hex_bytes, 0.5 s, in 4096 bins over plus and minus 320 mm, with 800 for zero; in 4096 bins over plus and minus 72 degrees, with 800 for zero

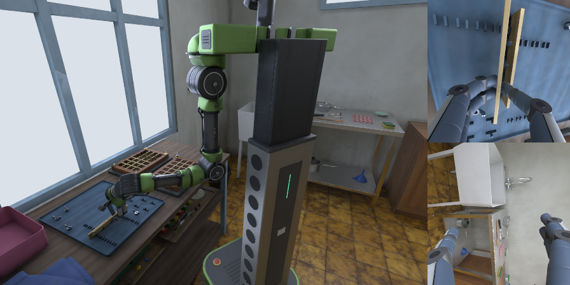R 510 415 1558, 29 28 92, 8 -96 26, 126, tips 0 -75 146, 12 74 147, -12 74 147. L -431 665 739, -25 96 12, -86 -28 43, 1, tips 0 10 145, 12 -9 147, -12 -9 147. Base. Camera 721, 0 40 92, 100 1 0

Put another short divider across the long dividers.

8008008008008008000008008008008008008008008008005609B1730833777A2EFFF800800800800800800800800800800800800
